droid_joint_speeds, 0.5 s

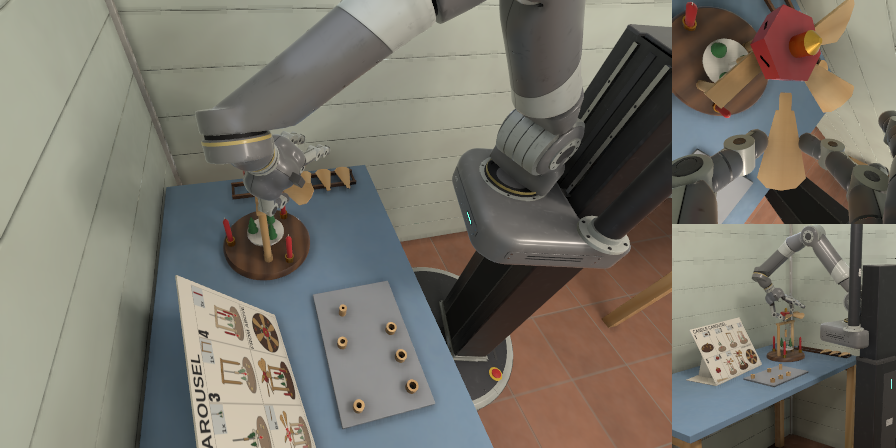R joints -30 31 -12 97 -48 89 121, 548 49 279, -16 -54 -83, -43 -72 55, 30, tips 0 -28 176, 30 100 174, 0 25 178, -30 102 174. Torso joints 775. Base. Camera 473 573 774, -4 -65 -76, -100 -1 6

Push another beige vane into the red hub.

[0.01, 0.04, -0.01, -0.04, -0.02, 0.03, -0.03, 0.90, 0.000, 0.000, 0.000, 0.000, 0.000, 0.000, 0.000, 0.000, 0.000, 0.000, 0.000, 0.000, 0.000, 0.000, 0.000, 0.000]
